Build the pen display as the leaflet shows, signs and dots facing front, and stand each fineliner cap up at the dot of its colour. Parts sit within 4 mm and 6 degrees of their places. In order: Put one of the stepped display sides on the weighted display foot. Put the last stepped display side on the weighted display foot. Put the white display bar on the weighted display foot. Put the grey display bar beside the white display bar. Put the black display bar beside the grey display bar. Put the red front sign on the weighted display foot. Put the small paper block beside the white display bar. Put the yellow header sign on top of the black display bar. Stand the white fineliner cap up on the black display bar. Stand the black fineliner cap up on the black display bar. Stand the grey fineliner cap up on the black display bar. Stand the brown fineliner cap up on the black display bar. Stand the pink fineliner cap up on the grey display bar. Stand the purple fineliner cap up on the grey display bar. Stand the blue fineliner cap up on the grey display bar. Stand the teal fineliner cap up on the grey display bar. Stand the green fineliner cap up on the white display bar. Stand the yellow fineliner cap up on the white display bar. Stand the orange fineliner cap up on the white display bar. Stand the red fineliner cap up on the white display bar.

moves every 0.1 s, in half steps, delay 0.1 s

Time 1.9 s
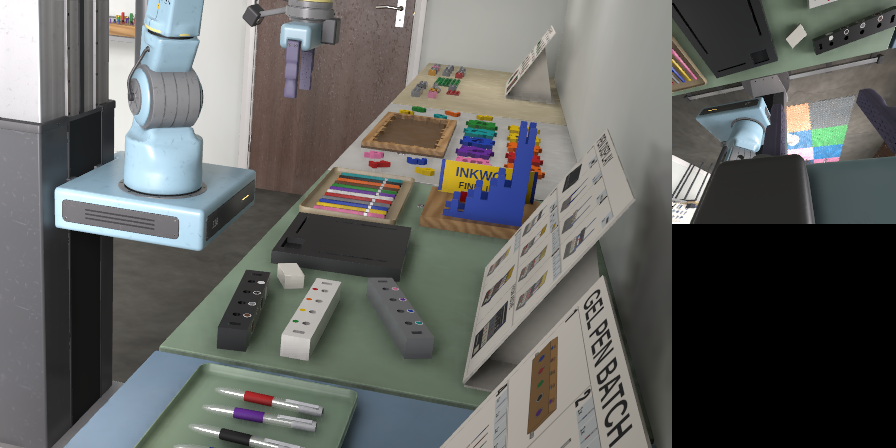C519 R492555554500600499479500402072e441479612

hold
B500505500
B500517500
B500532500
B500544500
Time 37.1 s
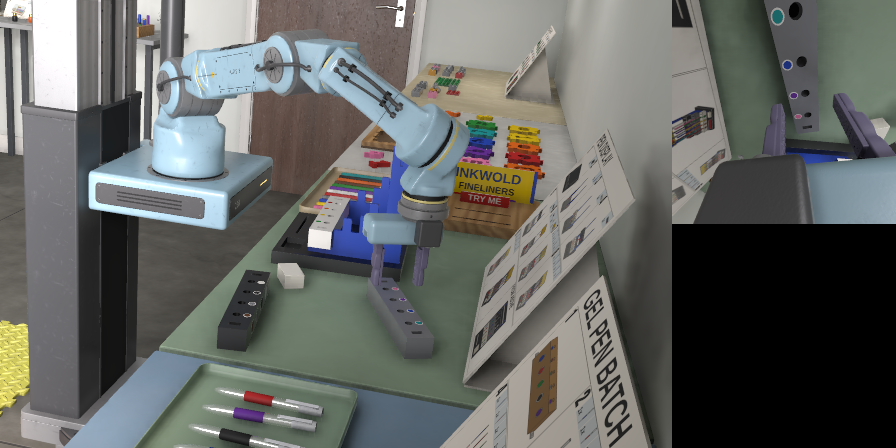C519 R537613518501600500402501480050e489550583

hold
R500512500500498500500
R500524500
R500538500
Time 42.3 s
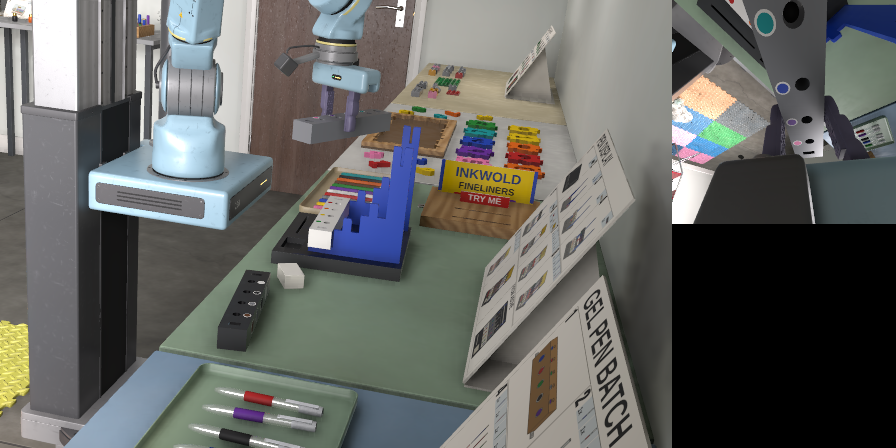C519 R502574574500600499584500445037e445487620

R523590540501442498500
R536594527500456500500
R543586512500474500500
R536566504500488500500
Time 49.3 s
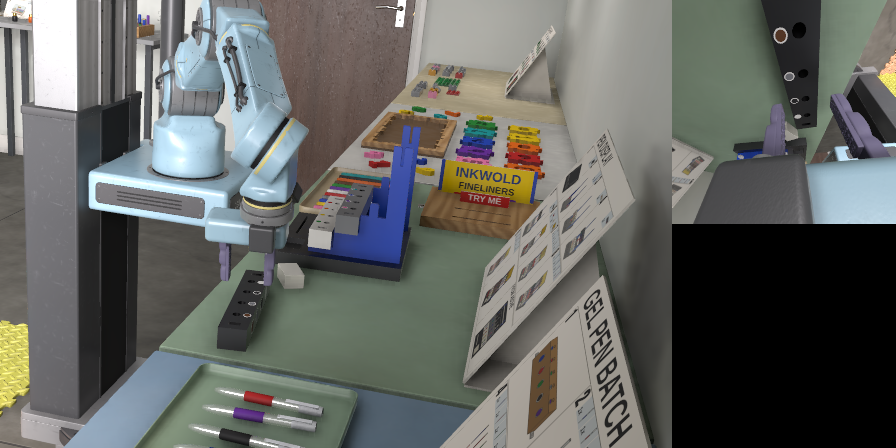C519 R485614509502599517400500508047e462539574

hold
hold
R500510500
R500522500
R500536500
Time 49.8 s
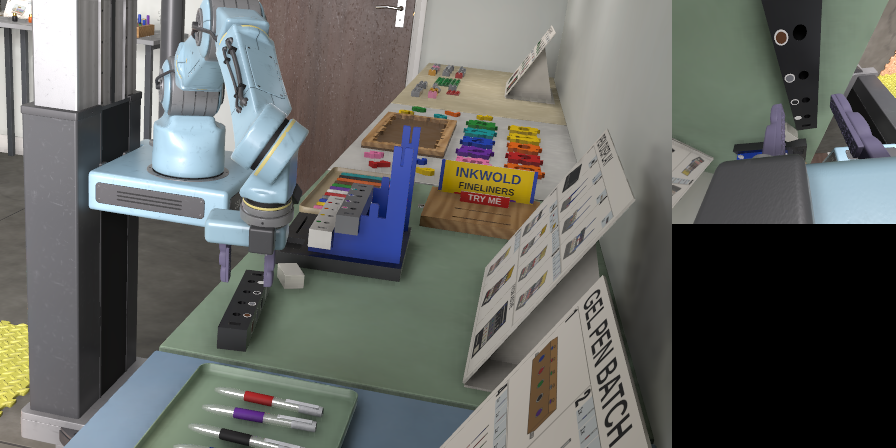C519 R485615509502599517400501508047e462540574

R500542500
R500536500
R500524500498500499491
R496510500e490500497
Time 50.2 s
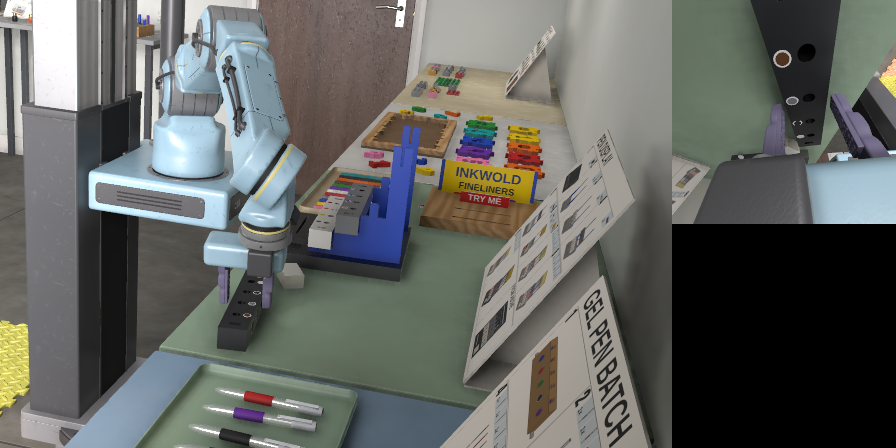C519 R485622509502599517400500508047e462543573

R493502501
hold
hold
R500500500500500500462
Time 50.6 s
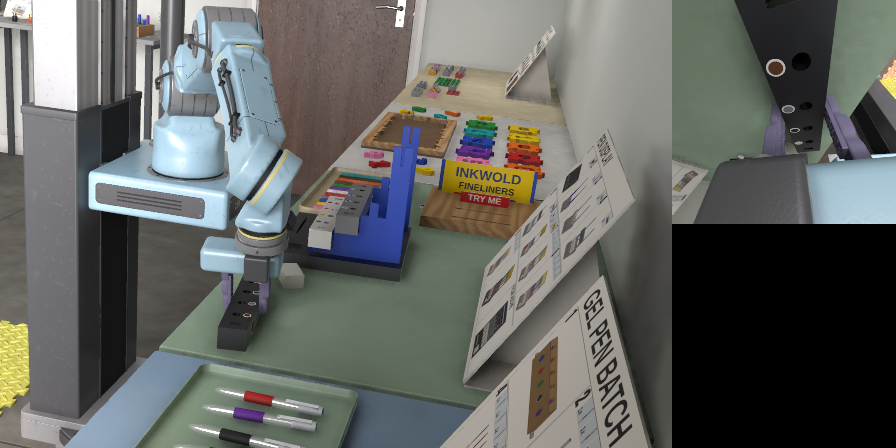C519 R484624509502599516400501508038e461542572

hold
hold
hold
R500498500
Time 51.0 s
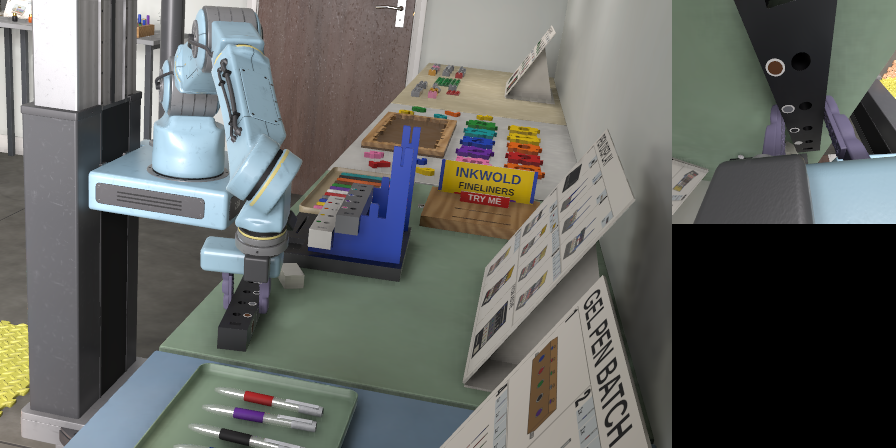C519 R484624509502599516400501508037e461542572

R500488500
R500476500
R500470500
R500472500
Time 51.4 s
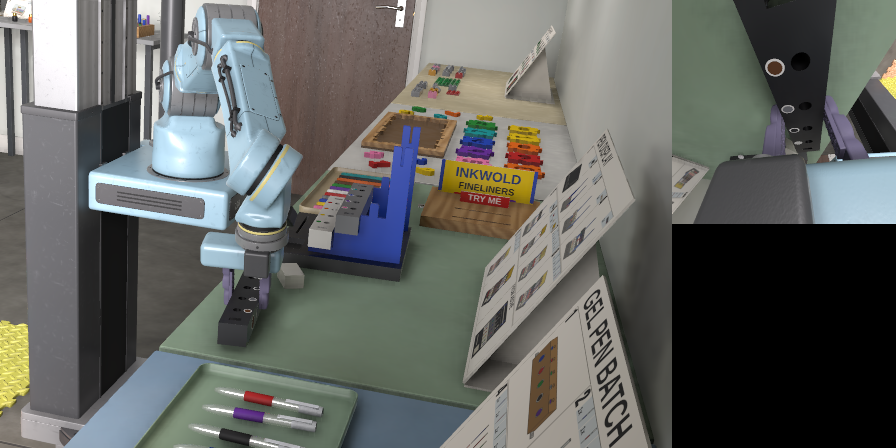C519 R484620509502599516400501508036e460540573

R500482500
R500492500
hold
hold
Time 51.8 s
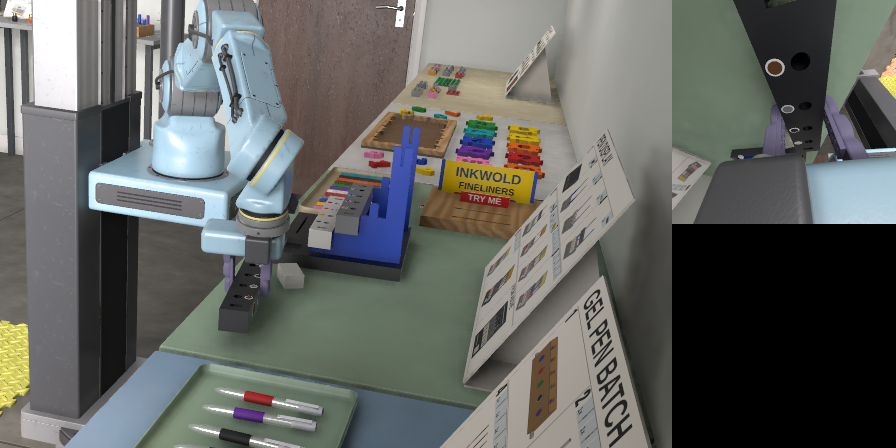C519 R484617509502599516400501508036e460539574

R500478500
R501452503500496500500
R502420514498484499500
R504402529497470496500
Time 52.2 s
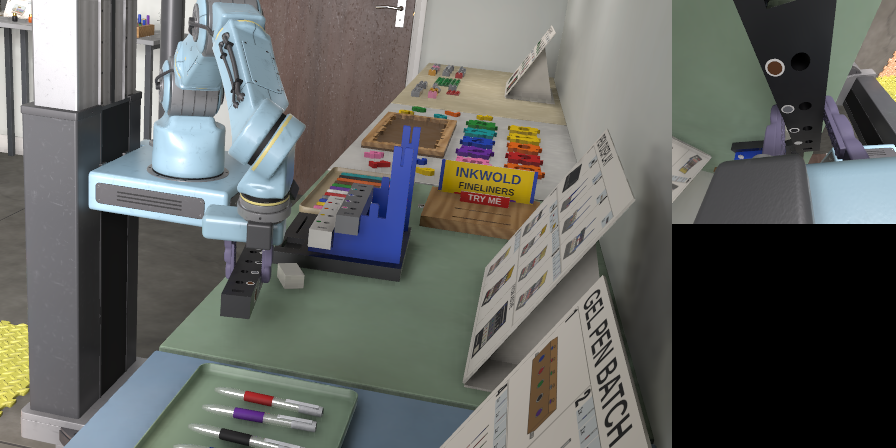C519 R484608510502599516400501503036e460533576

R506402543496454494500
R507418553495442493500
R509436558492436494500
R509452558492436494500
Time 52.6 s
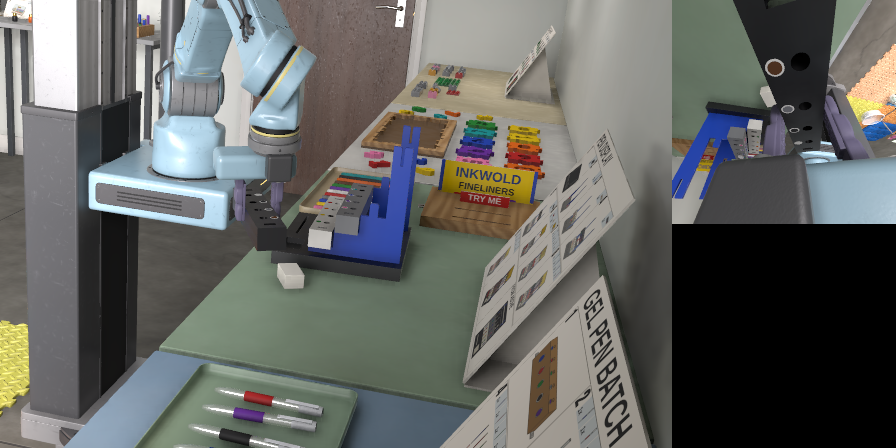C519 R486590521501599511408505462036e457515587

R510464556494436495500
R513472555494438495500
R514478558493438496500e478454540
R512482557495438497500
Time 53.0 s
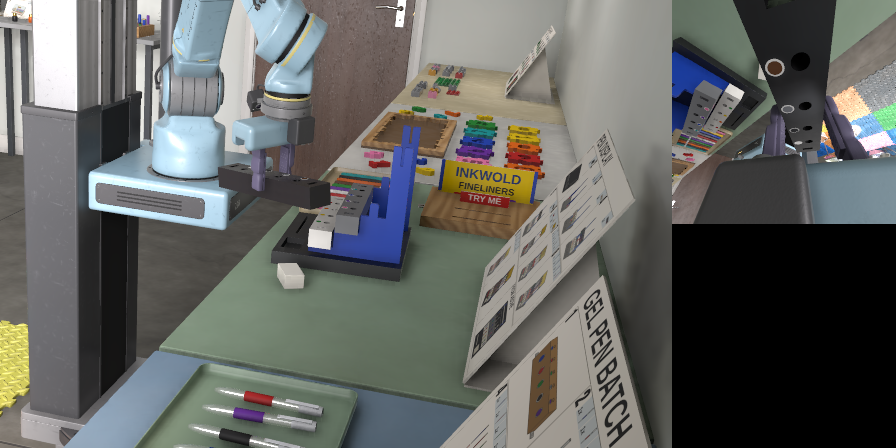C519 R488584532500600507432505427036e454505595

R513486555494436499500
R516490557494436499500
R517494555494438499500
R517496555494436499500
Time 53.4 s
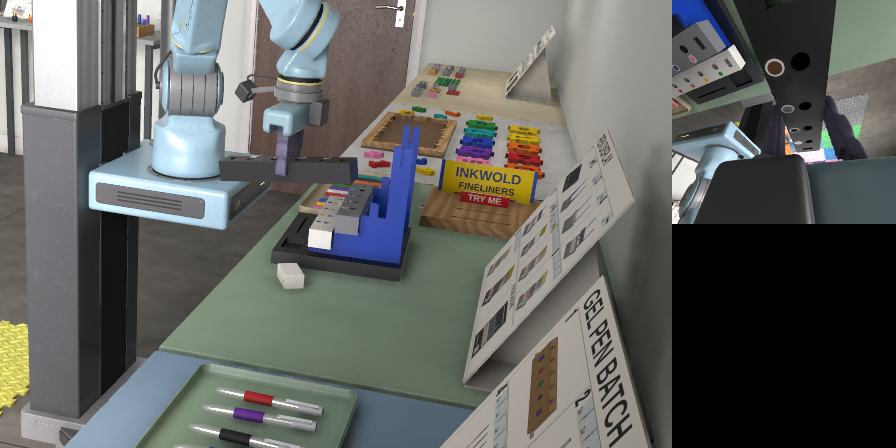C519 R491582545499600502474501403036e450497604

R519498556493436501500
R518500554494438504500
R520502554494438504500
R524506554495436502500
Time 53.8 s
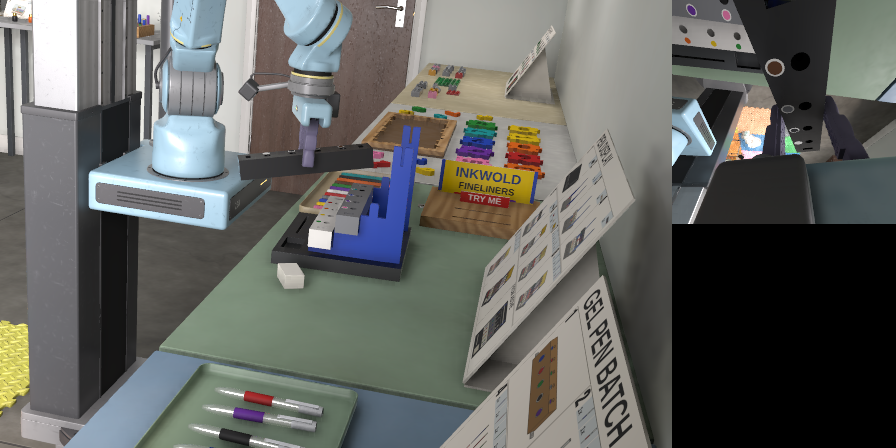C519 R495582558498600495529496404036e449491613

R526508555494438504500
R527510554495438506500
R532510553495436506500
R534514553495436506500
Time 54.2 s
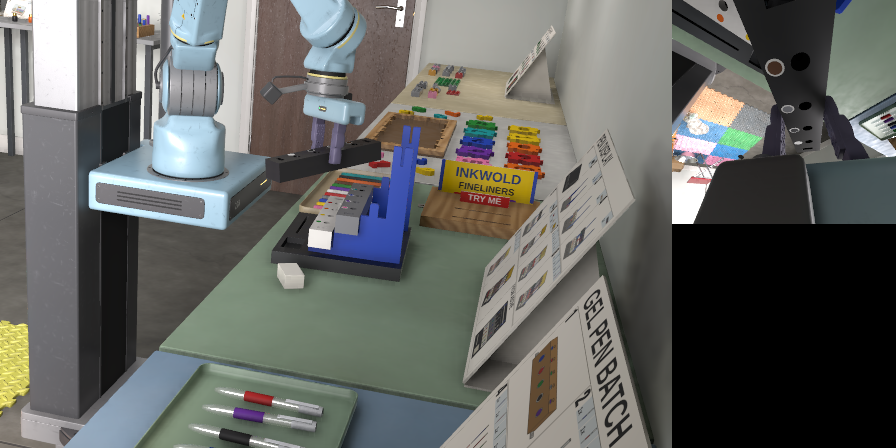C519 R500584569498599490566494425036e449489617

R541520552495438506500
R549522549496440509500e522506495
R561528543496444509500e533516483
R569530532496452507500
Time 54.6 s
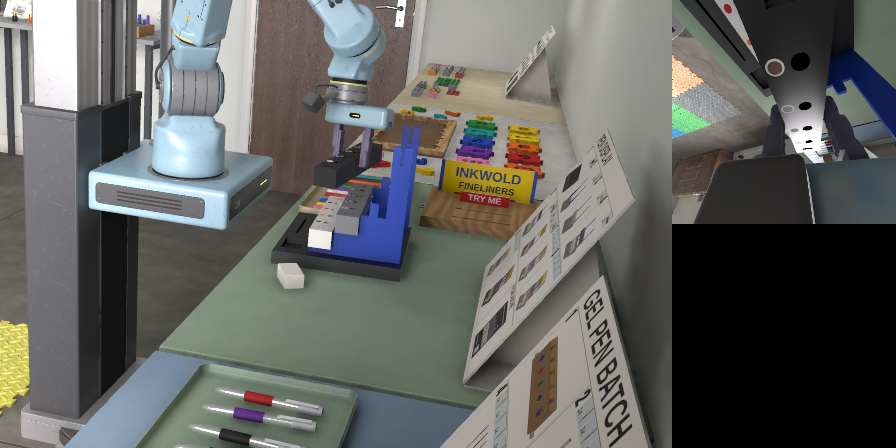C519 R510588580497599485593497464036e453489618

R558522518498470504500
R539514506499488502500
R516506499
R505502498
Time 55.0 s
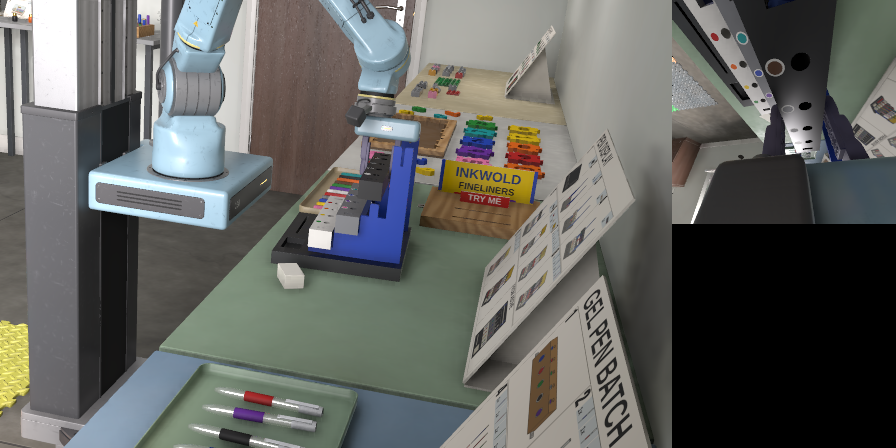C519 R521593584497598483598500483036e462493614

hold
hold
hold
R502500501
R504504500
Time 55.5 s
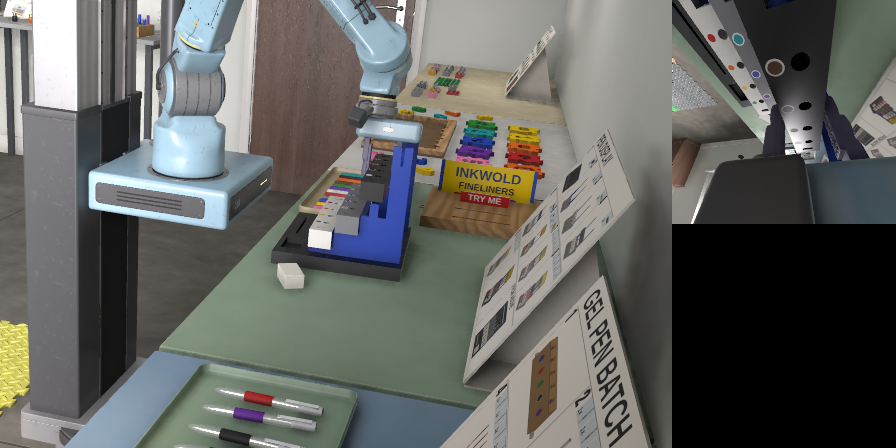C519 R521593583497598483598500482036e462493614

R506504501498498499500
R504504500
R503506499500500500500
R501510498
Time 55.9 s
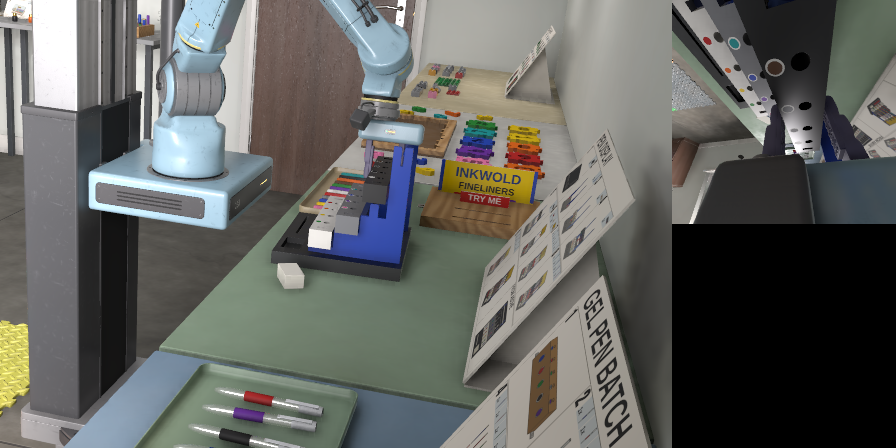C519 R522595583498598482599499483036e463494613

R500510500
R499510502
R500510500
R500510500
